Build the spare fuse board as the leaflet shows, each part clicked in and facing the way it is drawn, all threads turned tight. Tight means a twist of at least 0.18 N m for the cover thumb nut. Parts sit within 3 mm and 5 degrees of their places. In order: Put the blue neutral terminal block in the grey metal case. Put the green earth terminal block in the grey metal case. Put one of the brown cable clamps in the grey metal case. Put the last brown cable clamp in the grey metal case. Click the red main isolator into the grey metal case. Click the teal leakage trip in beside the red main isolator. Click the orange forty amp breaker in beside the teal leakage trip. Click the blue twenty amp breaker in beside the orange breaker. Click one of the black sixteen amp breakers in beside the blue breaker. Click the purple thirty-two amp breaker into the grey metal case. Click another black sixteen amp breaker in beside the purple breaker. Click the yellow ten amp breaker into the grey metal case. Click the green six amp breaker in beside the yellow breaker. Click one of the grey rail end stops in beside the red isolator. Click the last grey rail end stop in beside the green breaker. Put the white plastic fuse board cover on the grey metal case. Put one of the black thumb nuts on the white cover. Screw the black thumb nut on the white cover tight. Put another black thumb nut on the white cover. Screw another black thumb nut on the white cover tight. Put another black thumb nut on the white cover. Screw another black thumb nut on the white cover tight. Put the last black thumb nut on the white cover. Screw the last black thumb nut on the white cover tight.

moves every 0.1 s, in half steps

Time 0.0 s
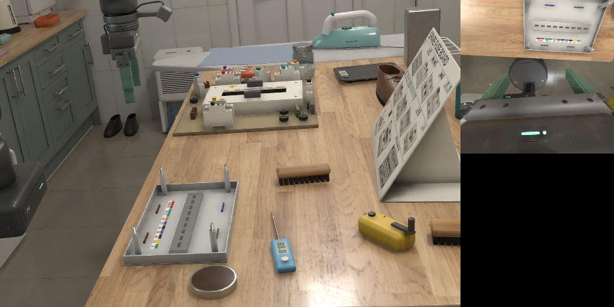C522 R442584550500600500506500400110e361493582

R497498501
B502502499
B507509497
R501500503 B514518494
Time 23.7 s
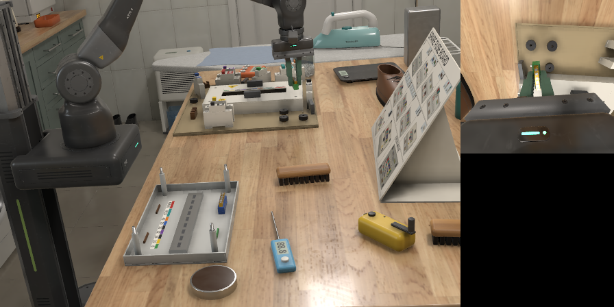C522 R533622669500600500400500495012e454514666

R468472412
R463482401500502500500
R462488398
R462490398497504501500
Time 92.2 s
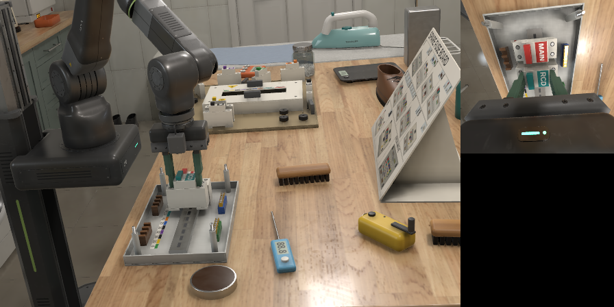C522 R464630535500600500600500491044e431513599

R499498502
hold
R500500504
R498504511
R499510513
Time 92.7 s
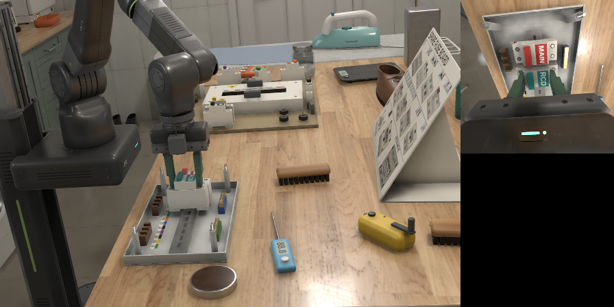C522 R464632536500600500600500491044e431513599

R498512511
R498514506
R500516504
R499520502
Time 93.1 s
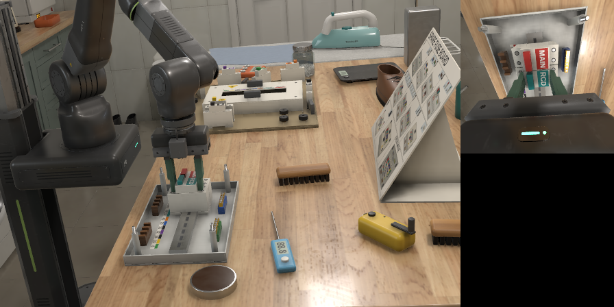C522 R464634537500600500600500491044e432514598

R499530502
R499536502
hold
R499530502
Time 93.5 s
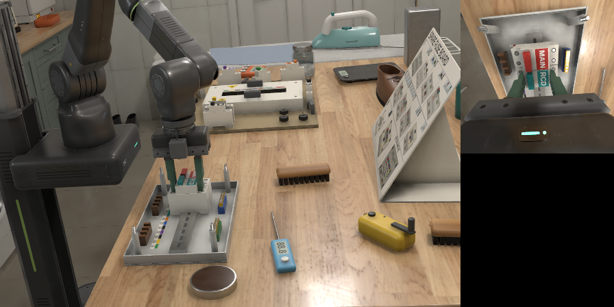C522 R464634537500600500600500491044e432514598

R499514502
R499504502
R498496503
R499492502
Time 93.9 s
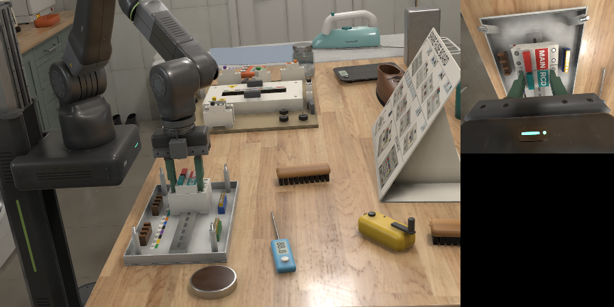C522 R464634537500600500600500491044e432514598

hold
R499490502
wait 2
R499492502500500500510
R499492502500500500507
hold
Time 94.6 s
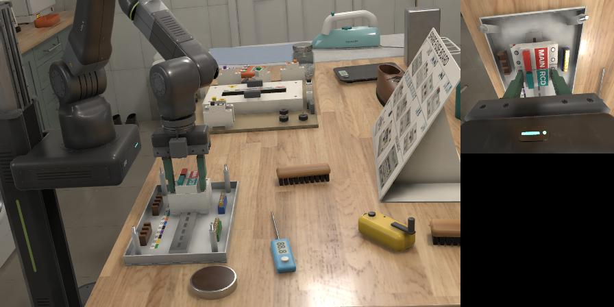C522 R464633536500600499600500492054e432514598

hold
hold
hold
hold
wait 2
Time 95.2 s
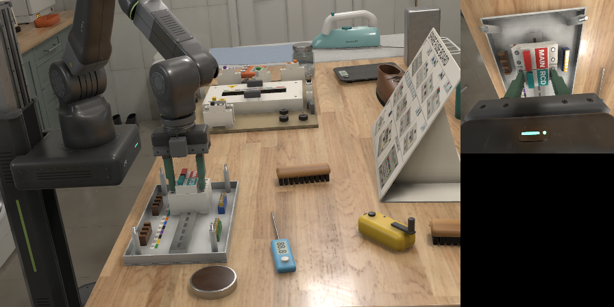C522 R464633536500600500600500492051e432513599

R498482503
R498462503
R501446513
R506440528500500500506
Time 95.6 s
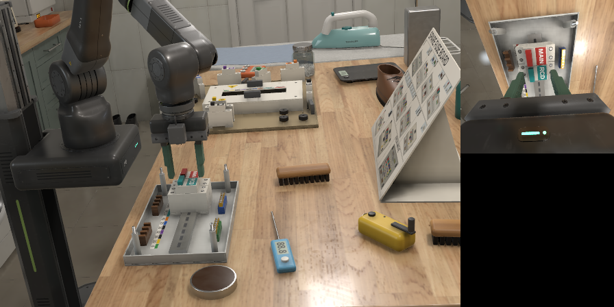C522 R465625538500600500600500491051e429511602

R518446558
R528460586
R534474604500498500500
R534482607
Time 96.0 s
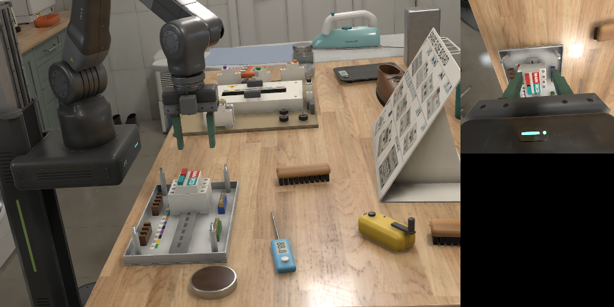C522 R471617557500600499600500492057e426503614

R534488607500498500500
R534492607
R534494607503498499500
R534496607503498499500
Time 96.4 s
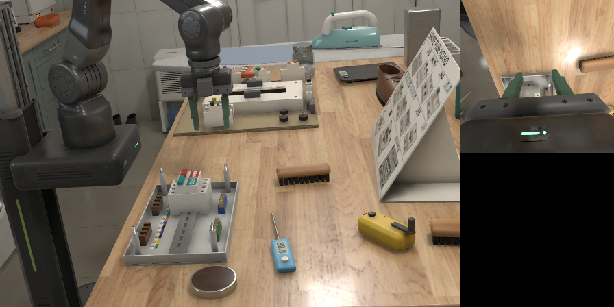C522 R479616579500600500600500494057e425499627

R534498607
R536498608500498500500
R536500608
R536500605501498498500
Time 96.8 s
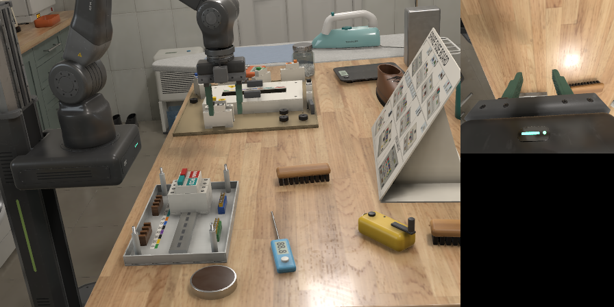C522 R486616602499600499600501495057e425497637

R536498605501498498500
R536498605
R534498607503498499500
R534500607503496499500
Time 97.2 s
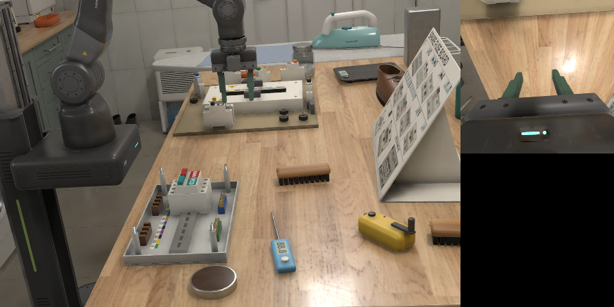C522 R494616625500600500600500496057e426497646

R536500605
R536498605500498500500
R536498605
R536500605
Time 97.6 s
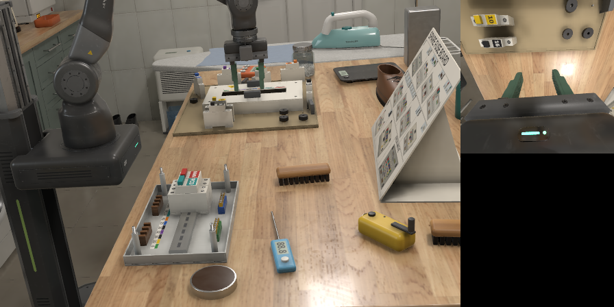C522 R502616648500600499600500498057e430498654

R536500605503498499500
R536498605
R534498604501498498500
R534498604
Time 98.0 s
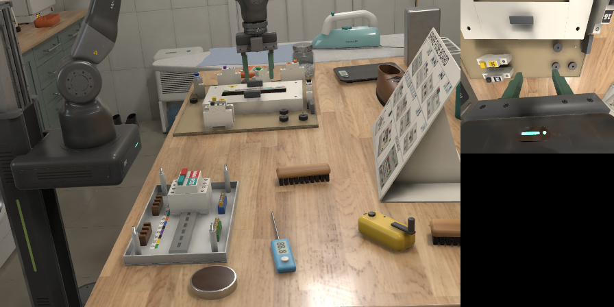C522 R510616671500600499600500499057e434502664

R534500604500498500500
R536500605502498501500
R536498605503498499500
R534498604501498498500
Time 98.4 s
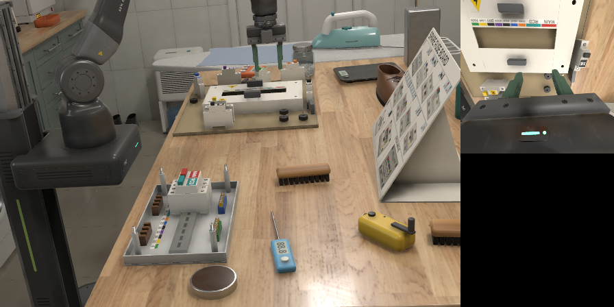C522 R517616694500600500600500500057e440507674

R532498603
R534498604500498500500
R535500602
R535500602503498499500
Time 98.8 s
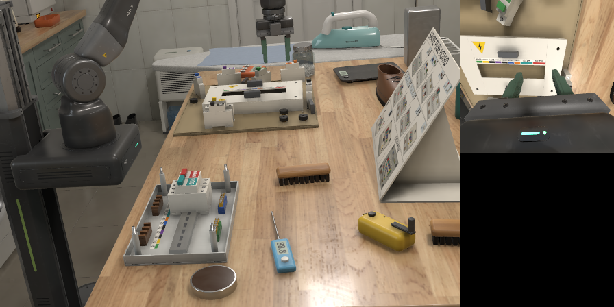C522 R525616717500600499600500502057e446515686

R535500602503498499500
R534502604501498498500
R534506604501498498500
R535510602
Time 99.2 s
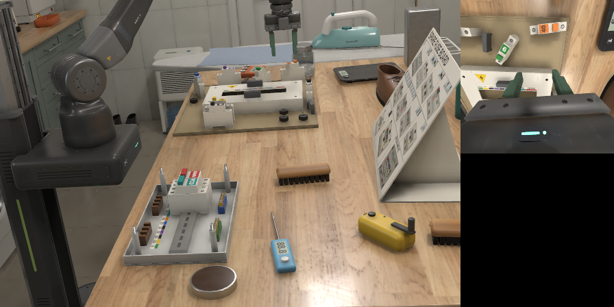C522 R533617740500600499600500503057e453528699

R533514598502498501500
R531520590
R521524565501498498500
R511524535
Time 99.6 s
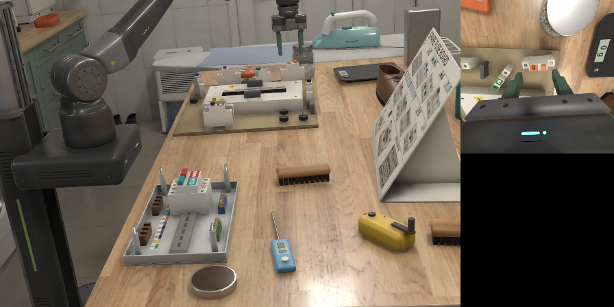C522 R538622757500600499600500504057e459546711

R503512514
hold
hold
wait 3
R497496493
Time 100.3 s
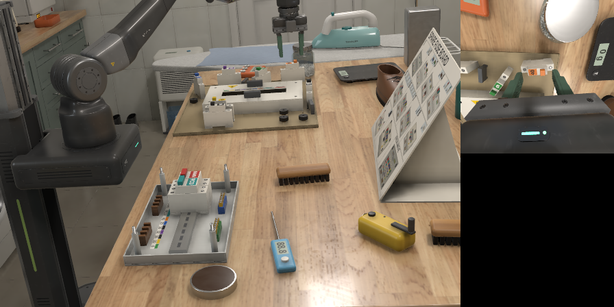C522 R539624758500600500600500504057e460548712

hold
hold
hold
R498508499
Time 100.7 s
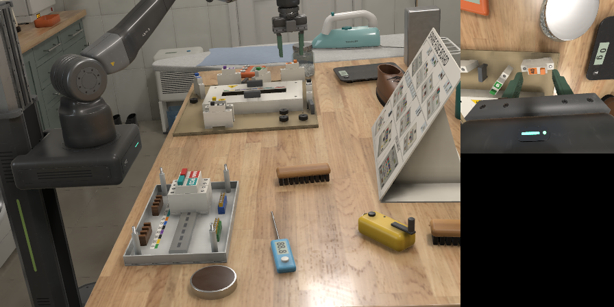C522 R539623758500600500600500504057e460548712

R498520499
R498534499
R498542499
R498536499
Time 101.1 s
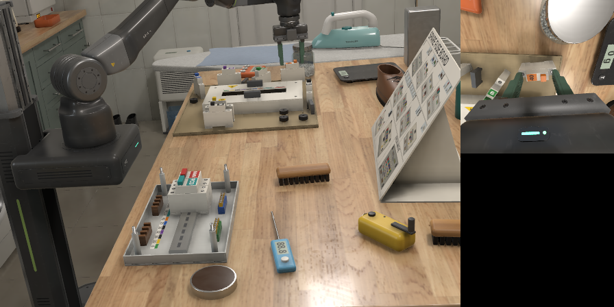C522 R539632758500600500600500504057e461550712

R498522499
R498510496
hold
hold
R498498499500500500460
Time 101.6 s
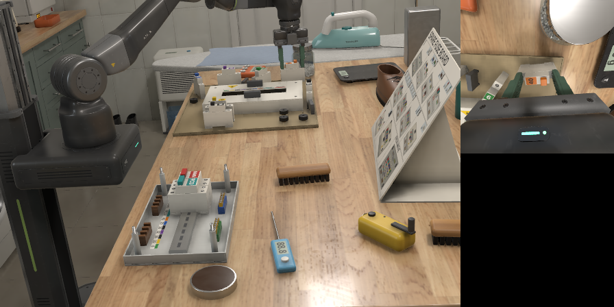C522 R539634757500600500600500504057e461551713

R498498499500500500460
R497498498500500500460
hold
R497498498500500500460
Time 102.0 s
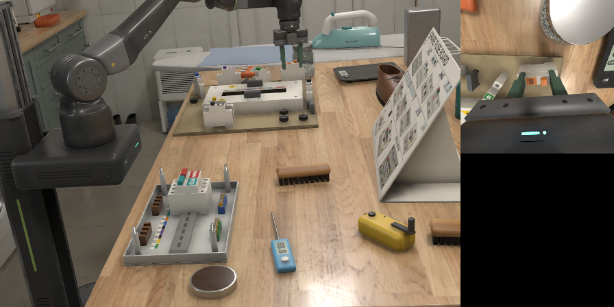C522 R539634757500600500600500504044e461551713

R498498499500500500490
R498498499500500500490
R498498499500500500490
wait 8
R498482499
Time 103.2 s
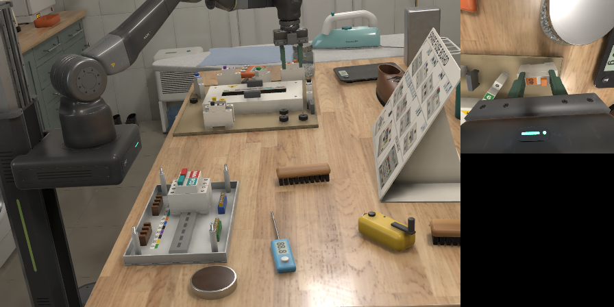C522 R539634758500600499600500504044e461551713

R498462499
R497430498
R497408498
R496408495
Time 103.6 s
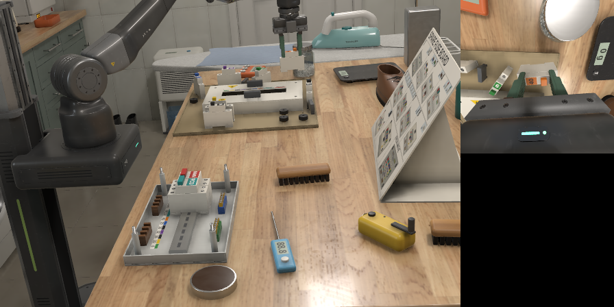C522 R539621758500600500600500504044e460547712

R494426487500504500500
R487446461500516500500
R476460433500528500500
R467472413501534498500
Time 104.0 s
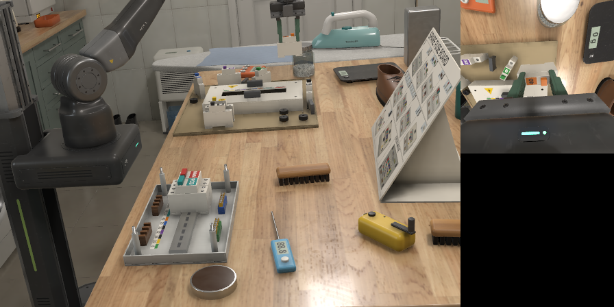C522 R537609750500600500600500493044e456536706

R465480405500536500500
R465488405500538500500
R469492407500538500500
R467492406500538500500
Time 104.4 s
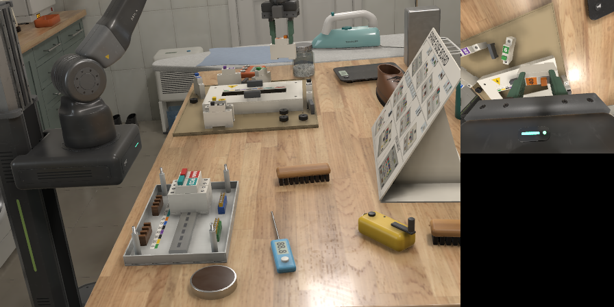C522 R530606730501600500594500466044e449520693

R465492405499538502500
R465494405499538502500
R467496406500538500500
R467498406500538500500
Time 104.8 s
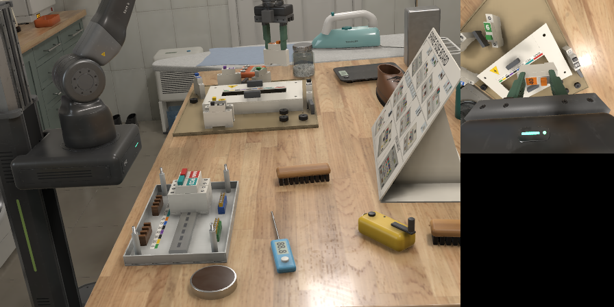C522 R523606710500600500580500440044e442511682

R467498406500538500500
R467498406499538502500
R467496406499538502500
R467496406500538500500
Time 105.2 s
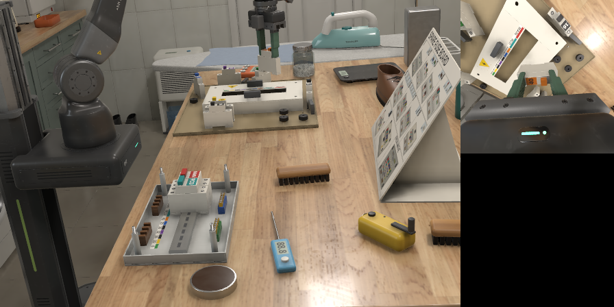C522 R517606690500600500560500420044e436504671

R465498405498538499500
R465498405498538499500
R467498406500538500500
R467498406500538500500
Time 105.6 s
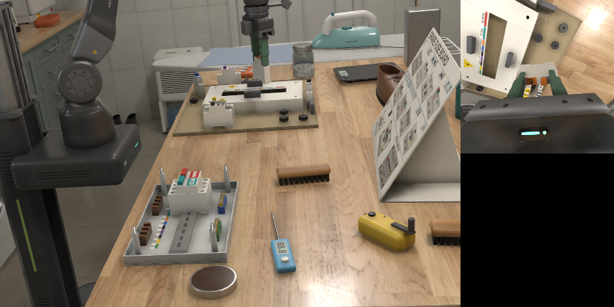C522 R510606669500600500535500406044e430500662

R467498406499538502500
R466496408499538502500
R466498408500536500500
R466498408498536499500
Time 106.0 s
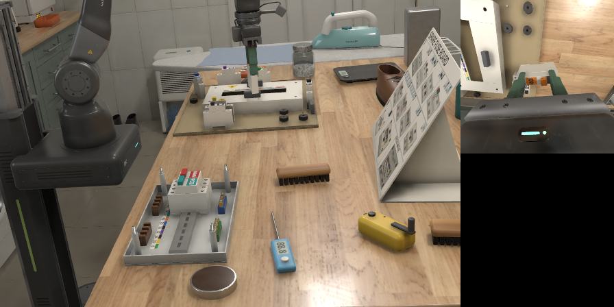C522 R503606649500600501507501400044e425497655

R467498406498538499500
R469498407500538500500
R469498407500538500500
R466498408499538502500
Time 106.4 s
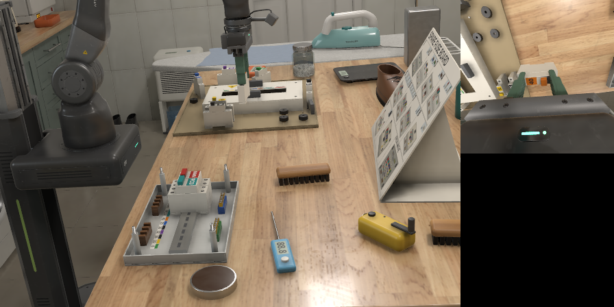C522 R497606629500600501479501402044e422495648

R466498408499538502500
R468498409497538501500
R468498409498538499500
R468498409500538500500
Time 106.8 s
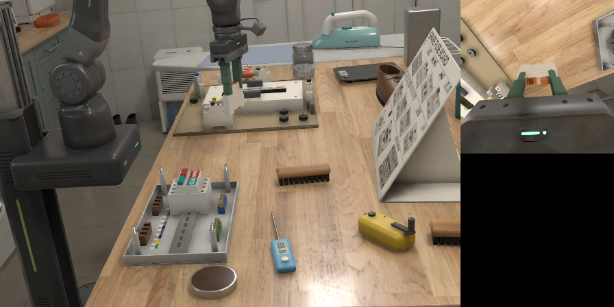C522 R490606609500600500452500412044e420495642

R469498407500538500500
R469498407497538501500
R466498408497538501500
R466498408500538500500
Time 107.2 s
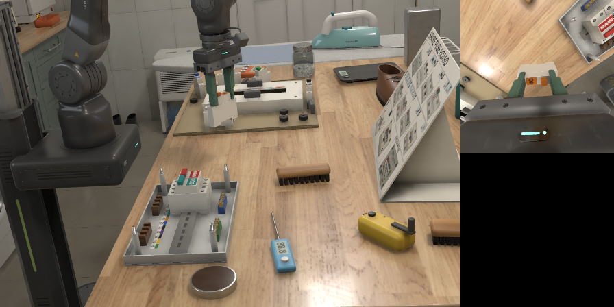C522 R484605588500600500429500430044e421496634

R468498409500538500500
R468500409499538502500
R467500410499538502500
R468500409498538499500
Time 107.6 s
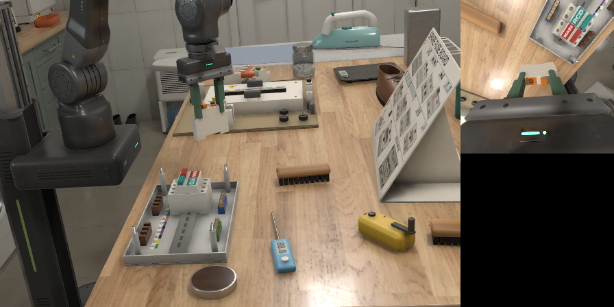C522 R477606568499600501412500453044e422499625

R468500409498538499500
R467502410500538500500
R467504410500538500500
R468508409497538501500
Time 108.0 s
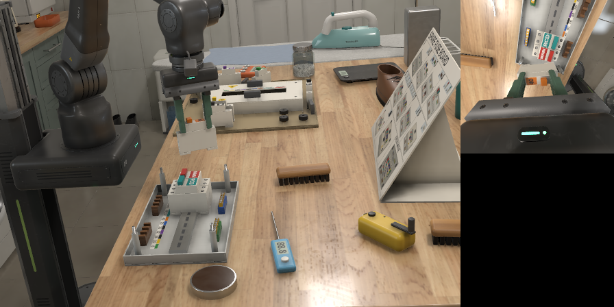C522 R470607548500600501402500480044e424502614

R468512412497536501500
R471518418500534500500
R475528427500530500500
R483544456498520499500
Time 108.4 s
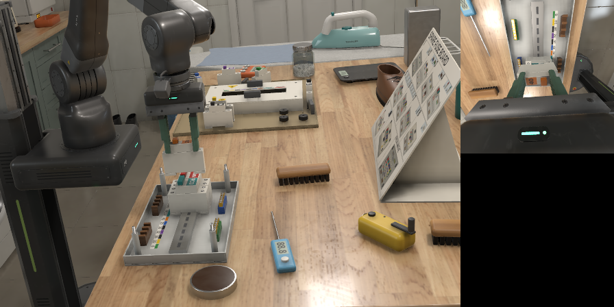C522 R464611530500600501400500505044e426509602

R492558486
R497564501
R499562502
R499552502
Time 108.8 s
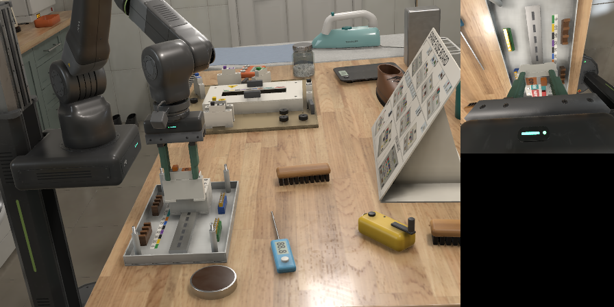C522 R463625527500600500400500509044e429514596

R499538502
R498520503
R498504503
hold
